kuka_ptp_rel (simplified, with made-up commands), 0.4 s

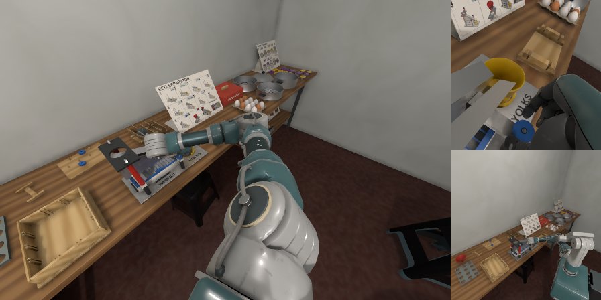R joints 49 69 -61 109 -143 103 -43, 487 -424 104, 25 -6 -97, -14 -99 3, 16, tips 23 27 123, 15 72 125, 7 44 75, -9 40 66, -21 39 60. Torso joints 742. Base. Head -65 45. Camera 87 -79 625, 30 -64 -71, -91 -42 0

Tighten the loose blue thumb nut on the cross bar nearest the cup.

PTP_REL {A1 -1.66, A2 5.81, A3 -0.98, A4 4.12, A5 -1.52, A6 -11.70, A7 -9.53}
GRIP(20.5)
SET_thumb({thumb_x -6.0, thumb_y -5.0, thumb_z 1.8})
